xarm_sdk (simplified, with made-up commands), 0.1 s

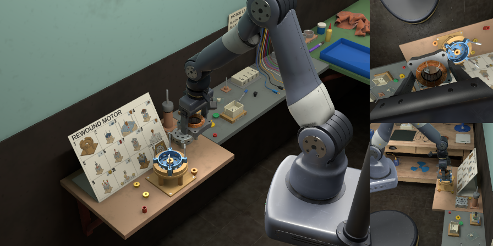R 467 -146 188, 8 -4 -100, 39 92 0, 84. Base. Camera 54 1064 1189, 27 -74 -62, -94 -34 -1
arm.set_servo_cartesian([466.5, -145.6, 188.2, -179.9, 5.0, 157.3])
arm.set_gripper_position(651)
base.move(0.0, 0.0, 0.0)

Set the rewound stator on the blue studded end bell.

arm.set_servo_cartesian([495.0, -101.6, 208.9, -180.1, 5.3, 156.9])
arm.set_gripper_position(556)
base.move(0.0, 0.1, 0.0)
